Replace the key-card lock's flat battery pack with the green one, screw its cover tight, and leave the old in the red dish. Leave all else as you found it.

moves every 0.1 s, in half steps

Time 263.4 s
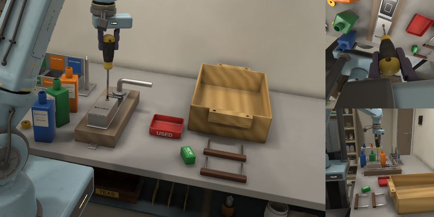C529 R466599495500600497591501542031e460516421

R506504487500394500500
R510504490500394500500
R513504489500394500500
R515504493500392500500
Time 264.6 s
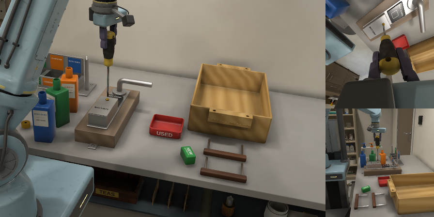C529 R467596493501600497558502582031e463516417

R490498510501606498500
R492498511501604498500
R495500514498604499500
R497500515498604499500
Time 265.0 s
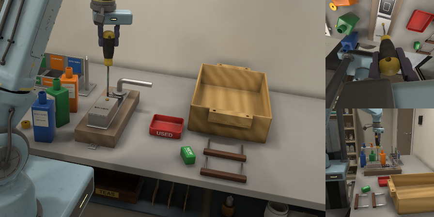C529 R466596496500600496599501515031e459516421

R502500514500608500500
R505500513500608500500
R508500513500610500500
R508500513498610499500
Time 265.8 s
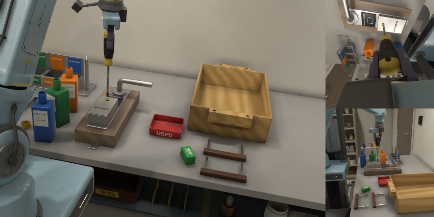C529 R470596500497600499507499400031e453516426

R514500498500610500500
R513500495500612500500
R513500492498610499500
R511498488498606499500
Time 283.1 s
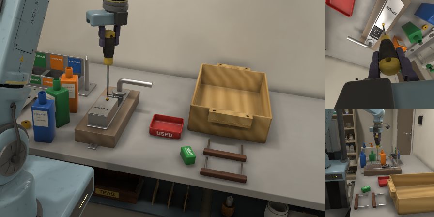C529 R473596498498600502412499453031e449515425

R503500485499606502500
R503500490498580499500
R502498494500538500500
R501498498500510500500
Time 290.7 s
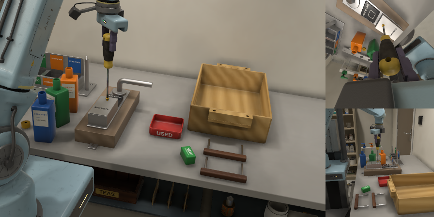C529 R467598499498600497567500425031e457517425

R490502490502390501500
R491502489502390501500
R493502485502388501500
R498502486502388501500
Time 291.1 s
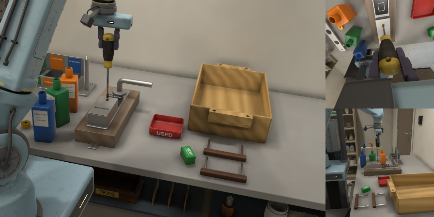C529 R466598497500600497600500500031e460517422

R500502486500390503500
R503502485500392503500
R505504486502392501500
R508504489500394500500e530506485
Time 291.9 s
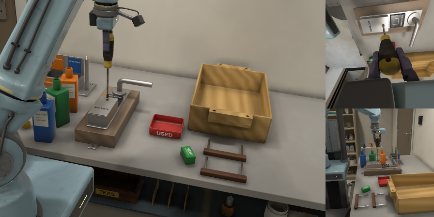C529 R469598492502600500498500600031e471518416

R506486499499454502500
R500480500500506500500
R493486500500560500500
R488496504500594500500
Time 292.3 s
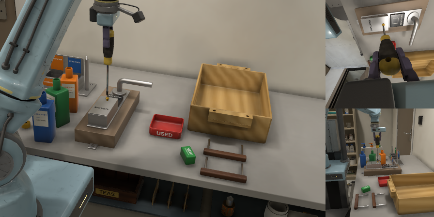C529 R469595492501600499517501598031e470518415

R488500506500604500500
R487498508498604499500
R489498509498604499500
R492500511498606499500
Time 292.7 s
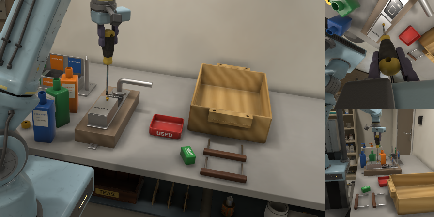C529 R466595494500600497582501557031e464516418

R495500514500608500500
R497500515500608500500
R500498514498610499500
R504498515498610499500
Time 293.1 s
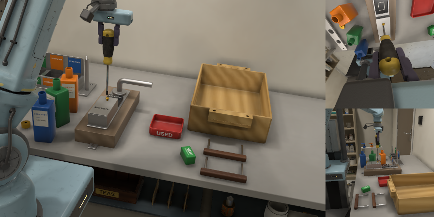C529 R466595497498600497597501477031e460516421

R507500515500608500500
R509500511500610500500
R511500508498610499500
R513500506498610499500
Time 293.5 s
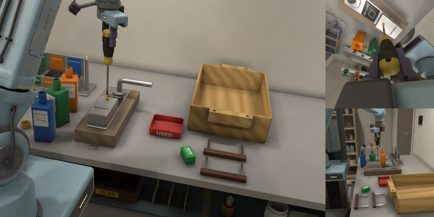C529 R468595500497600498549500413031e457517424

R514500505500610500500
R516500502500610500500
R517500497499610502500
R513500495499608502500
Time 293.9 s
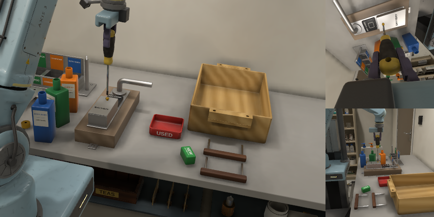C529 R471595500496600500468499405031e454516425

R511498491498608499500
R510498490498608499500
R508500489500606500500
R506500487500604500500
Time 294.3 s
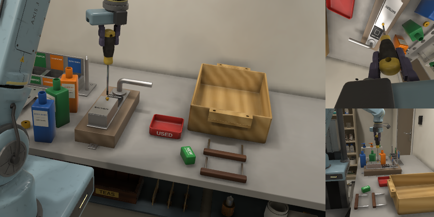C529 R473595498498600502409499458031e449515424

R503500485497602500500
R500500490499570502500
R501500496500528500500
R501498498
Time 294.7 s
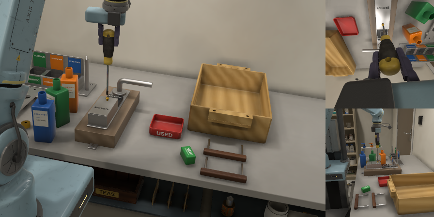C529 R474595496499600502400499499031e447514423

hold
hold
R500510500
R502522501500496500500
R501520506500464500500
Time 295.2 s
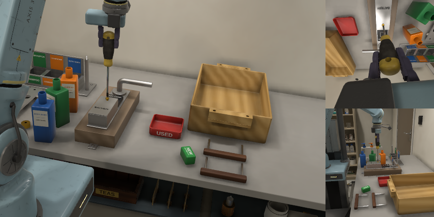C529 R474598496499600502400499497031e447514424

R499508512500422500500
R495502514502402501500
R494502513502394501500
R492502511503394500500
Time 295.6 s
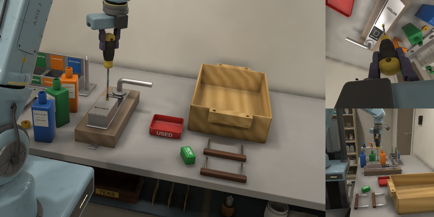C529 R473598498497600501424498435031e451516425

R489502509502392501500
R487502508500390500500
R485502507500390500500
R486502502502390501500
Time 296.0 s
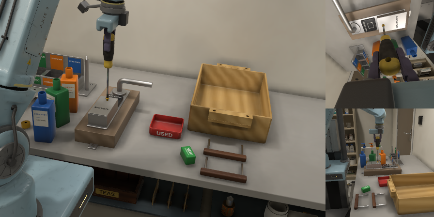C529 R470598500497600499495499400031e455517426

R487502498502388501500
R486502495502388501500
R486502492503388500500
R487502491503388500500
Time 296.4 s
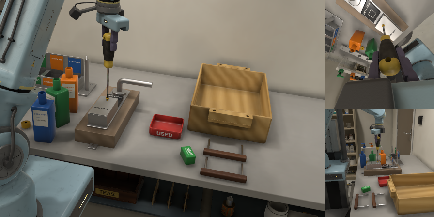C529 R467598499497600497571500430031e458517424

R491502489500390500500
R494502488500388500500e525500486
R499502484502388501500e526500481
R502502484502390501500
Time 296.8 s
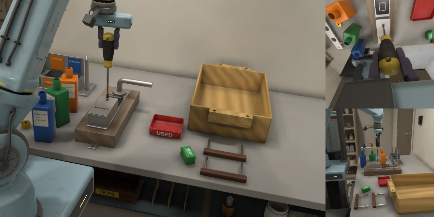C529 R466598496499600497600501506031e463517421

R503504485500392500500
R505504486500394500500
R508504489500396500500
R511504491500394500500
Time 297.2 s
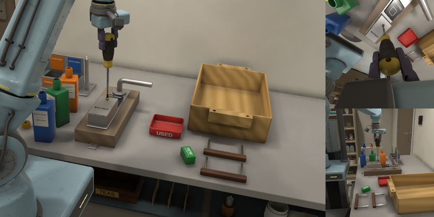C529 R467598493502600498565501576031e467517418

R515504493499394502500
R516504494499394502500
R512500496502408501500
R507488497500448500500
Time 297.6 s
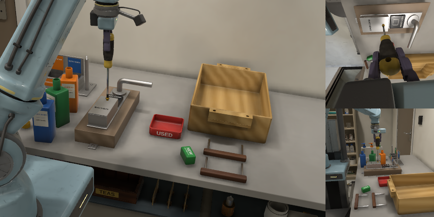C529 R470598492502600500493500600031e473519415

R500480500500498500500
R492484501500552500500
R489494502500590500500
R488500506498604499500
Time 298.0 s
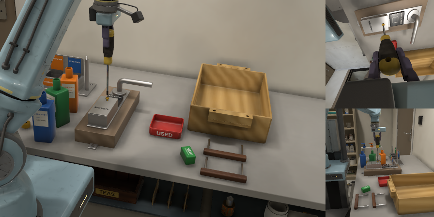C529 R469595492501600499524501597031e469517415

R489500509498604499500
R490500510501606498500
R490498510501606498500
R494498513500606500500
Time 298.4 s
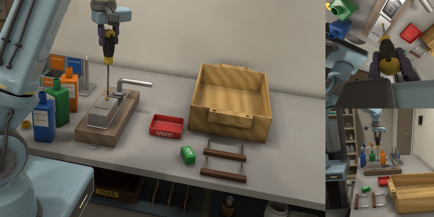C529 R466595495501600498586501550031e463516418

R497500515500602500500
R499500509498570499500
hold
R502500501500504500500
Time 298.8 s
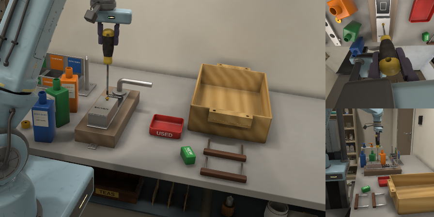C529 R466595497500600496600500502031e461516421

hold
hold
R500510500500500500500
R501522498500498500500
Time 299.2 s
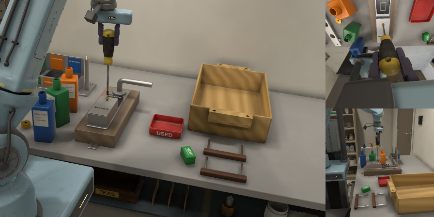C529 R466596497500600497600501502031e461517421

R501518496502470501500
R500506490502436501500e520502489
R502504487500416500500
R505504489500412500500
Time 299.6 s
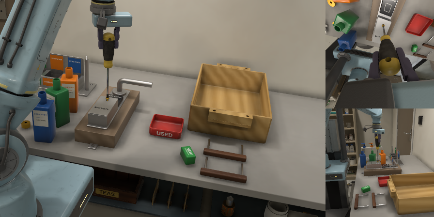C529 R466598495500600497591501541031e464517419

R507504490500410500500
R510504490500410500500
R510504493500412500500
R510502493500414500500
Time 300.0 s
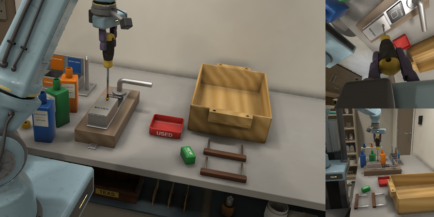C529 R468598493501600499546500589031e468518417

R508494496500440500500
R504482498
R500482500500496500500
hold
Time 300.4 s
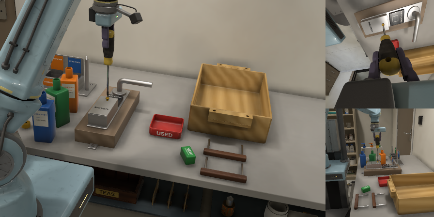C529 R469595492501600499521500598031e470518415

hold
R513488502500512503500
R528480502501524506500
R544486504503542507500
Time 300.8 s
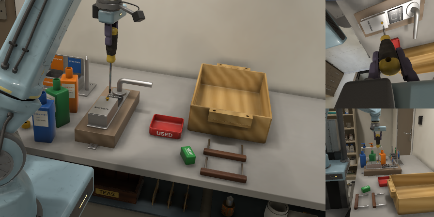C529 R472593493499600500530501596031e470518414

R554494507505560511500
R563500505508570513500
R563504501509576511500
R557512499514578512500
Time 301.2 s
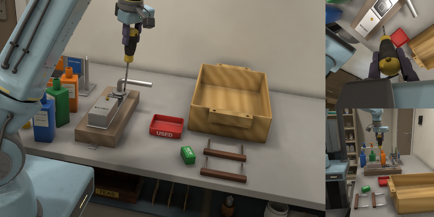C529 R484593493492600506572501569031e474519413

R552524500519578511500
R540542499525574510500
R523556502529568508500
R509568504530556506500e509500484
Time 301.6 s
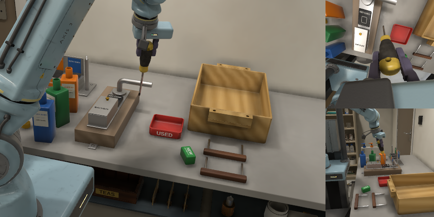C529 R493602494494596528598501520031e475518408

R497574505529544504500e508504496
R488576506529536501500e498504513
R483574510526530499500
R486568510518522498504
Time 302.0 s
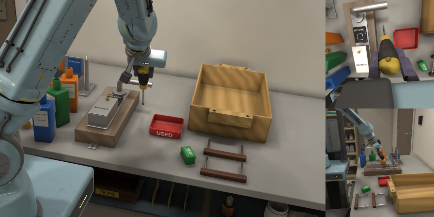C529 R492618495504588548600501491031e475519411

R491556509508512499500
R497540505496504499500
R498522499479500502500
R499508494467498506500
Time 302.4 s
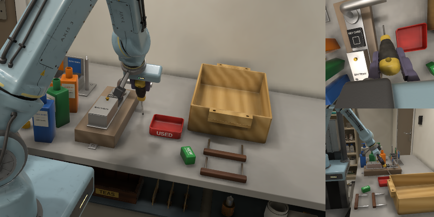C529 R490627496506589545599501485031e474521419

R499508492458498507500
R499510492453500508504
R497506493451500507500
R499506492453498508500
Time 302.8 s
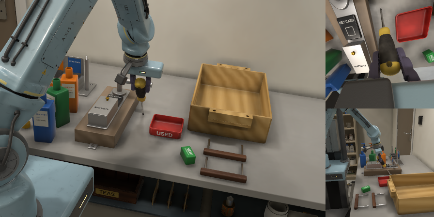C529 R490628494501599515599501485032e472524426

R499506492454498506500
R499506492454498506500
R497504493453500508500
R497504493453500508500
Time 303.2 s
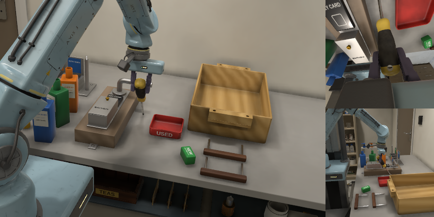C529 R490629493496598482599501485032e473531437

R497504493453498508500
R496506488461498507500
R496516478478500504500
R494528467496500502500
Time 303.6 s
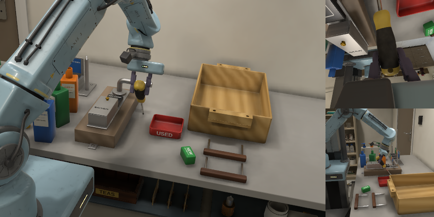C529 R489630490493590457599501485032e473539445

R493542461513500499500
R495550459521500498500
R494552464524500497500
R494556467524500497500
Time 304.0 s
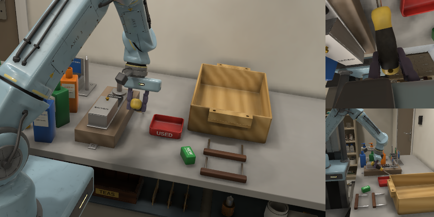C529 R488640481494595470599501485032e475535439

R495558472525500496500
R495560477525500496500
R497562480525500496500
R499558487522500496500
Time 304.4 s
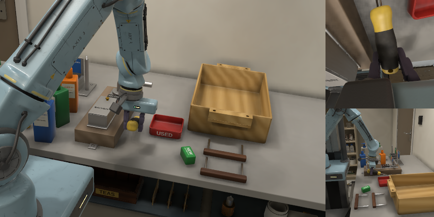C529 R487653476497599490599501485032e478534436

R500548493517500497500
R498534496511500498511
R498516499
hold
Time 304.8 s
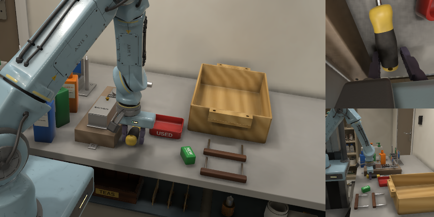C529 R487661475499600500599501485043e480537438

hold
hold
hold
R497498500
R497492500
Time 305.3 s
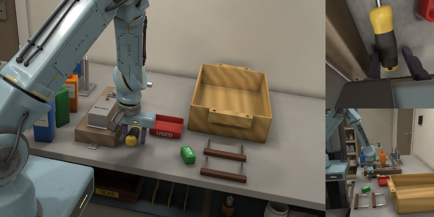C529 R487661475499600499599501485043e480537438

R498474499
R500452500
R499430502
R495414504500502500500
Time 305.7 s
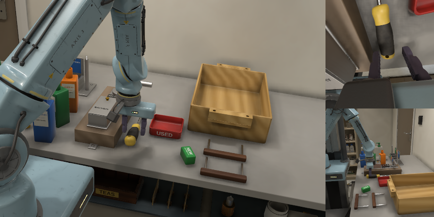C529 R486651475499600499599501485043e477530432

R483408510500506500500
R462410519500506500523
R434442531500506500500
R413478536
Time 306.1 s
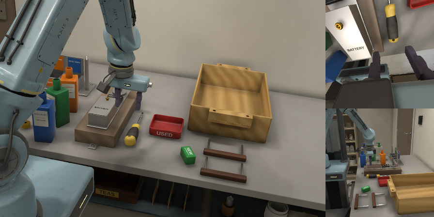C529 R478633479499600500598501481054e468521425

R414502535
R426506528
R445506522
R462506515
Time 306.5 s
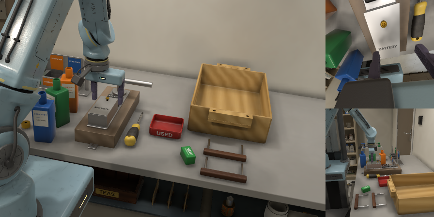C529 R462634485499600499598501481066e460521431

R483504507
hold
hold
hold
hold
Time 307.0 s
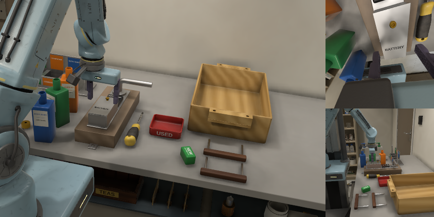C529 R460634486499600499598501481066e459522432

R500518497
R500538497
R501544498
R501540498
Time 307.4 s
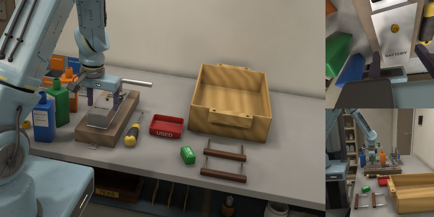C529 R460641486499600499598501481066e461525436

R501530498
R503522500
R503512500
hold
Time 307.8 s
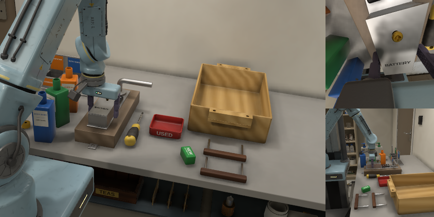C529 R460646486499600499598501481066e462527439

hold
R500500500500500500460
R500500500500500500460
R500500500500500500460
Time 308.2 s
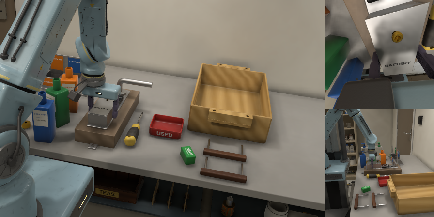C529 R460646486499600499598501481057e462527439

R500500500500500500460
R500500500500500500490
R500500500500500500490
R500500500500500500490
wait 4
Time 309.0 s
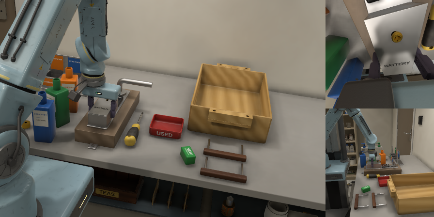C529 R460646486499600499598501481055e461527439

R500496500
R500492500
R500488500
R500488500
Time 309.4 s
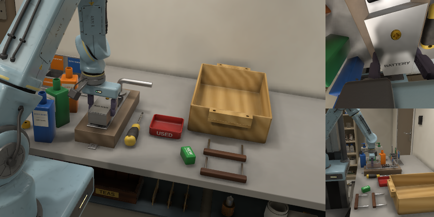C529 R460644486499600499598501481055e461527438

R500490500
R499492502
R500494500
hold
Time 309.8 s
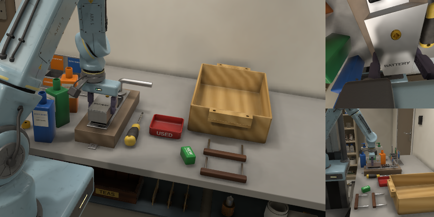C529 R460643486499600499598501481055e461526437

hold
hold
R500478500
R500454500
R506436495
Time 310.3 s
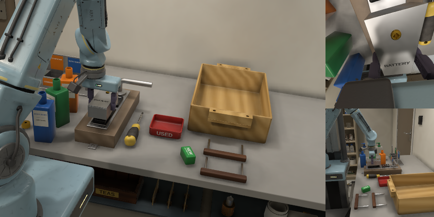C529 R460638486499600499598501481055e460523434

R519434487
R546466466
R570508447
R585530435
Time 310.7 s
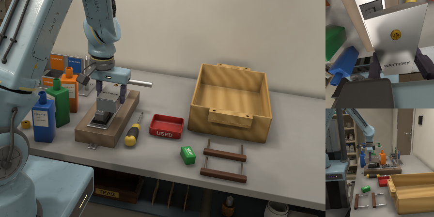C529 R470631479499600499598501481055e463519424

R590532432
R590534432
R585536435
R569538448
